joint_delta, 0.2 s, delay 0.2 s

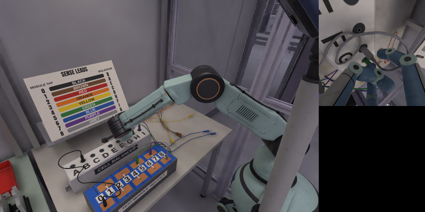R joints -44 46 77 -59 59 119, 555 322 136, 55 -40 -73, 56 -48 68, 28, tips 0 27 100, 17 9 146, -17 9 146. Torso joints 279. Base. Camera -48 664 742, 60 -59 -54, -68 -73 3

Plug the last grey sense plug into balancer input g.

R503386615518510368501t500501502i500500500m500500500
